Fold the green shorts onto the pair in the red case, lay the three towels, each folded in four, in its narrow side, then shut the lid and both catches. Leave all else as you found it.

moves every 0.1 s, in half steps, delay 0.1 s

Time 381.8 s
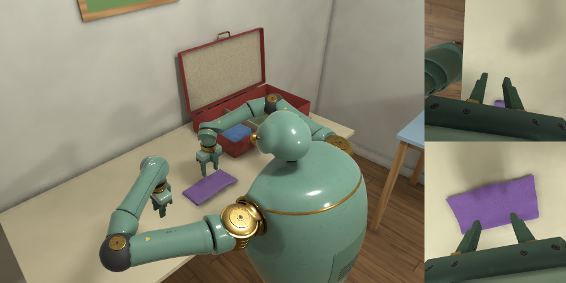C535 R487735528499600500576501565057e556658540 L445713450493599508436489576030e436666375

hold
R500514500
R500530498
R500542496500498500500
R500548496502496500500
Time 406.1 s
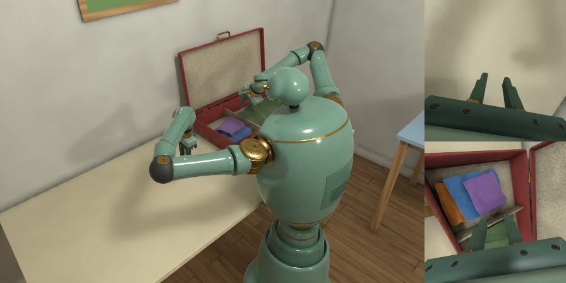C535 R532702620464583542445444563034e616634624 L462713528493599508436489576030e454666453

R506472504
R502490502
hold
hold
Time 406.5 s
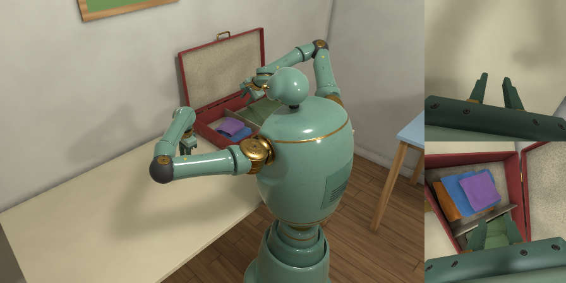C535 R533695621463582543446443562034e620632622 L462713528493599508436489576030e454666453

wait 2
R502500500
R504500502 B500500502
R510500502500502500500 B500500505
R514498505500504500500 B500500507
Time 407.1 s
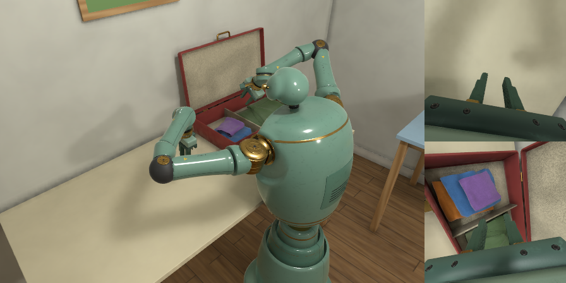C535 R533695622463582543446443562034e620632623 L462713528493599508436489576030e454666452

R516498507500504500500 B500500509
R520500509500504500500 B500500512
R524500509500506500500 B500500513
R528500509500506500500 B500500515
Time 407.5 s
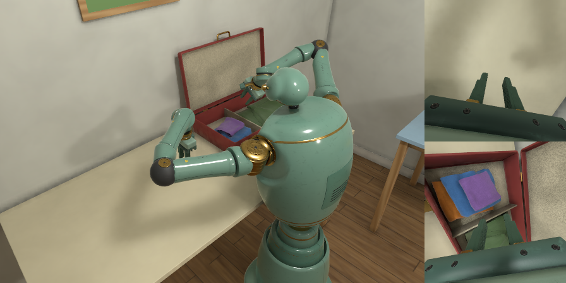C535 R533695622463582543446443562034e619633624 L462713524493599508433489574030e455666449

R531500512500508500500 B500500517
R533500512500508498500 B500500519
R533498514500508498500 B500500520
R535498514500508500500 B500500521
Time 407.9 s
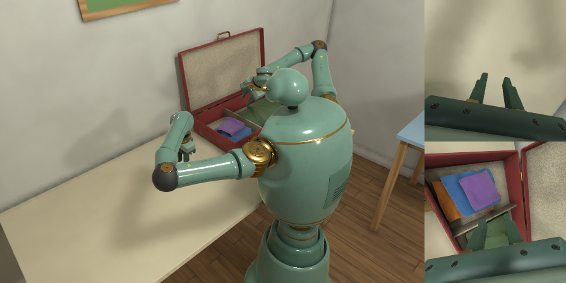C535 R533696622463582543446443562034e619634626 L460713517493599508430489570030e458666442

R539500514500510500500 B500500522
R541500516500510500500 B500500523
R539500516500510500500 B500500523
R539500516500510498500 B500500523
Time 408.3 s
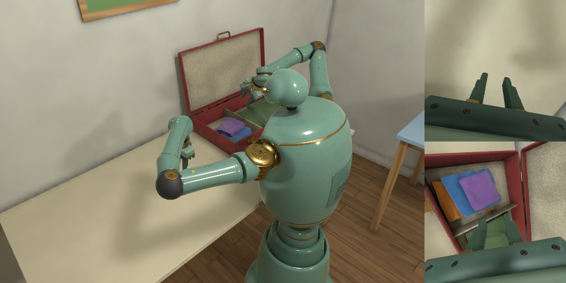C535 R533695622463582543446443562034e619636628 L460713509492599507425489565030e462666433

R539498516500508500500 B500500523
R541500516500510500500 B500500522
R539500514500510500500e534508496 B500500522
R537500514500508498500 B500500522
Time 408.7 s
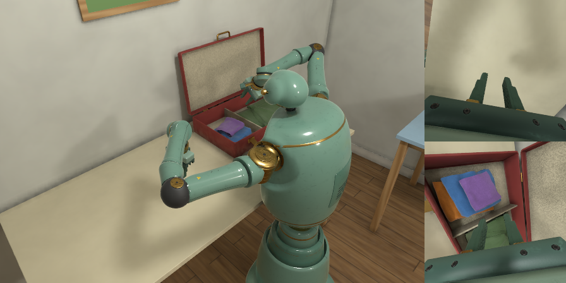C535 R534695622463582543446443562034e618640631 L459713500492599507421489560030e467666424

R535500512500508498500 B500500520
R533500514500508500500 B500500519
R529500513500508500500 B500500518
R527498511500508500500 B500500516
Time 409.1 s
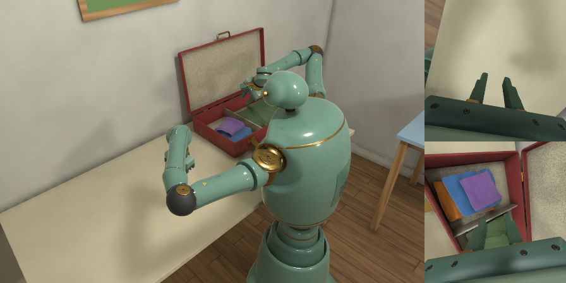C535 R534695622463583542446444562034e618643633 L459713491491599506417489555030e472666417

R524498509502506498500 B500500514
R522500507502504498500 B500500512
R516500507500504500500 B500500510
R514500507 B500500508
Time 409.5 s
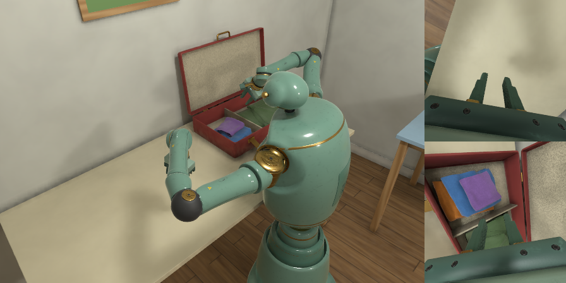C535 R533695622463582543446443562034e617646634 L460713486491599506415489551030e476666412

R510500502500502500500 B500500505
B500500503
R502500500
hold
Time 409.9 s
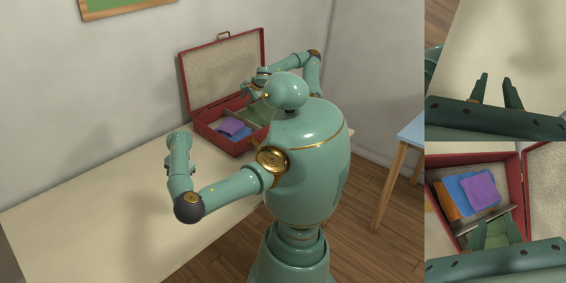C535 R533695621463582543446443562034e616648635 L460713483491599505414489550030e478666410

hold
R500498500
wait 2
R505482510504500502500
R509462524508500506500e522528503
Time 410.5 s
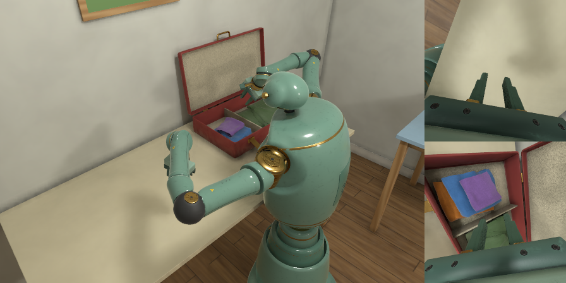C535 R533695621463582543446443562034e616648635 L460713483491599505414489549030e478666410

R510452533508500508500e526540505
R512448537510500508500e524538503
R510444541512500509500e520536503
R510440545513502511500e518530501
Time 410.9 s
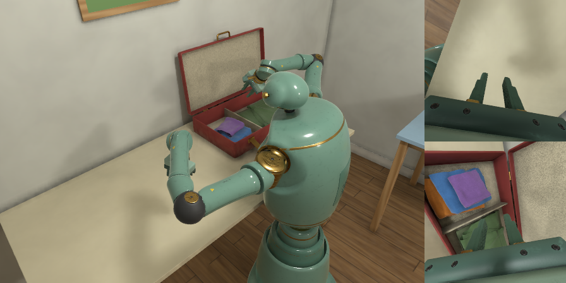C535 R535685628458577547449437558034e622655636 L460713483491599505414489550030e478666410

R510436549515502511500e516526501
R509432553515502513503e510524500
R507432556515502513500e510522500
R505434556517500513500e508514498
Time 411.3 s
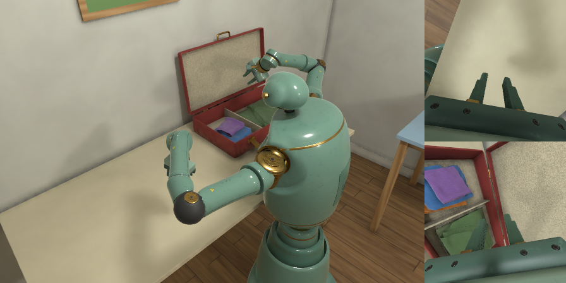C535 R537671639452568555456427552037e625662636 L460713483491599505414489549030e478666410

R503432558517500515500e506514500
R501434560517500515500e502510500
R497438562515502513500
R495440562513502511500
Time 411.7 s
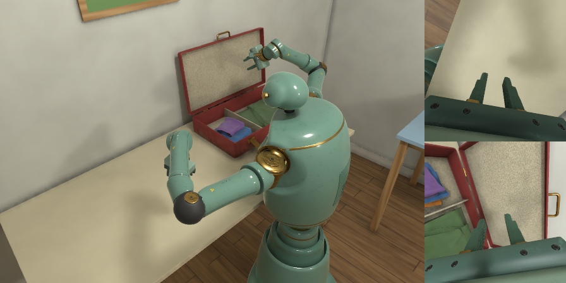C535 R538656652445556562464417542037e627665636 L460713483491599505414489549030e478666410

R491444560512500509500
R489448560510500508500
R485450559512500509500
R483454557512500509500
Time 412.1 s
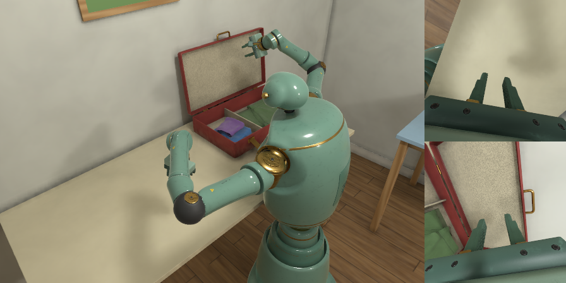C535 R536644666442546567470411535037e625663636 L460713483491599505414489549030e478666410

R483460555510500508500
R483464551510500508500
R482468547508500506500
R482472543508500506500
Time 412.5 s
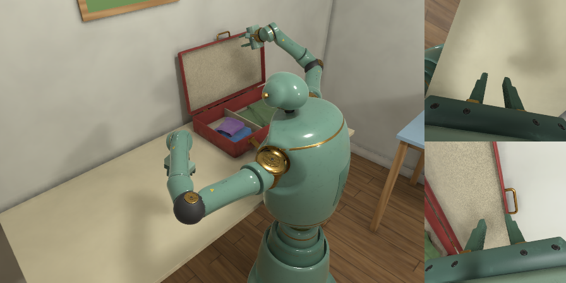C535 R532634680439537570476407528037e620659637 L460713483491599505414489549030e478666410

R482476537508500506500
R487480529506500504500
R493488516
R498496504502500502500
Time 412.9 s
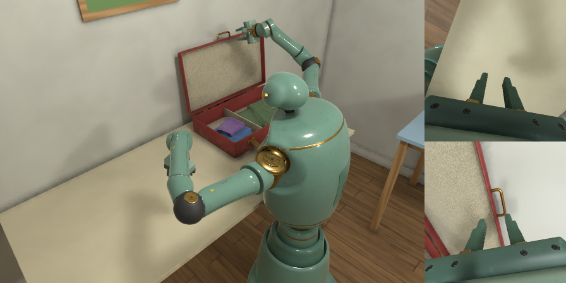C535 R528629687438533571479406525037e618658637 L460713483491599505414489549030e478666410

R500500500
hold
R498500502
R491502512
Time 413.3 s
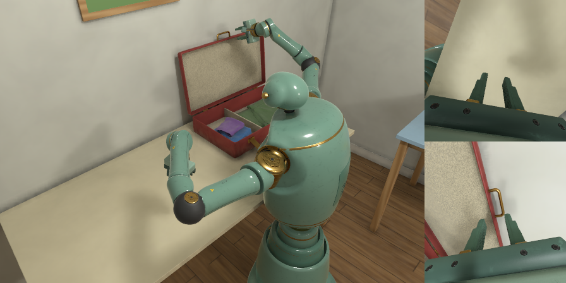C535 R528629688438532572479405524037e617658637 L460713483491599505414489549030e478666410

R485504521500500500497
R478506531
R472506539
R472506541
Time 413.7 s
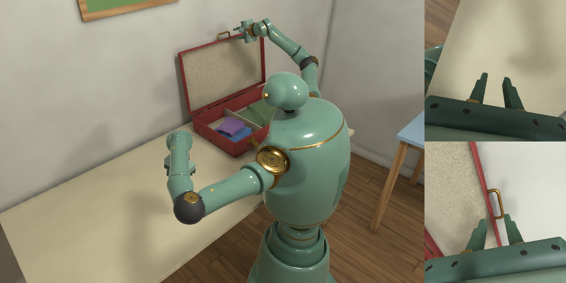C535 R525630692438532572479405524034e615657638 L460713483491599505414489549030e478666410

R472508539
R476506535
R483504527
R491502516
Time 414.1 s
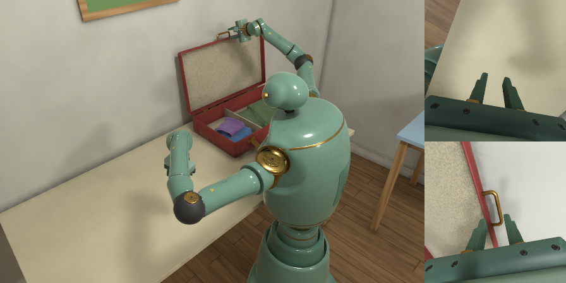C535 R518632701438532572479405524034e608655639 L460713483491599505414489549030e478666410

R498498504
hold
hold
R500500500502500500496
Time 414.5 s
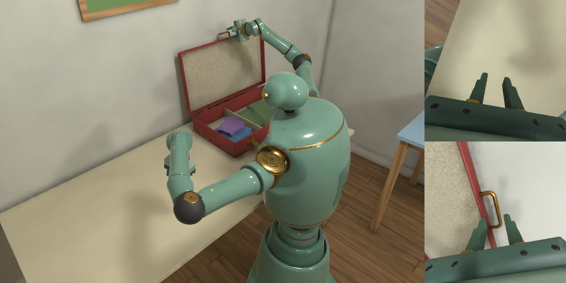C535 R517632703438532572479405524034e607654639 L460713483491599505414489549030e478666410

R498500504
R494500506
R492498506
R492498506500500500497
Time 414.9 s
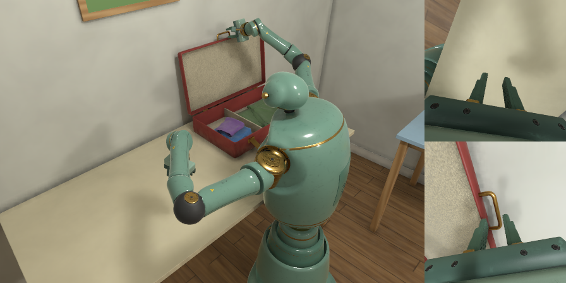C535 R516632704438531572479405523030e606654639 L460713483491599505414489549030e478666410

R492498506
R492500508
R494500508
R494500506
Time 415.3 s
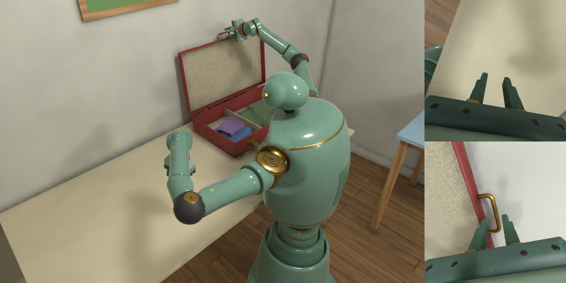C535 R514632705438531572479405523027e604654639 L460713483491599505414489549030e478666410

R492498506
R492500508
R494502508
R494502508
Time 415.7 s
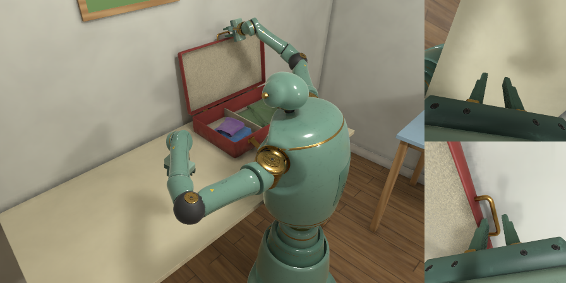C535 R512633707438531572479405524027e602653639 L460713483491599505414489549030e478666410

R494500508
R494500506
R494500506
R494502508
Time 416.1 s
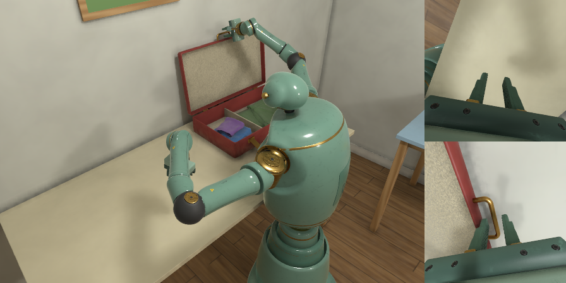C535 R510633708438531572479405523027e600653639 L460713483491599505414489549030e478666410

R494504508
R494504508
R494502508
R494502508
